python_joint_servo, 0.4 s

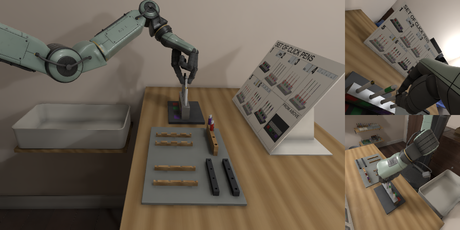R joints -30 53 65 -44 -97 35, 776 234 962, 0 -30 -95, 91 -39 12, 0, tips 19 45 148, 22 69 150, 8 54 76, -14 52 67. Torso joints 541. Camera 544 -578 1225, 20 88 -43, 98 -21 3
arm.servo_j([-0.526, 0.926, 1.138, -0.763, -1.687, 0.606])
arm.gripper.move(0.000)
arm.move_thumb(0.019, 0.045, 0.148)
arm.move_index(0.022, 0.069, 0.150)
arm.move_middle(0.008, 0.054, 0.076)
arm.move_ring(-0.014, 0.052, 0.067)
torso.move(0.541)

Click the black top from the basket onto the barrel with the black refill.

arm.servo_j([-0.525, 0.928, 1.139, -0.760, -1.691, 0.599])
arm.move_thumb(0.023, 0.054, 0.146)
arm.move_index(0.024, 0.058, 0.146)
arm.move_ring(-0.014, 0.052, 0.068)
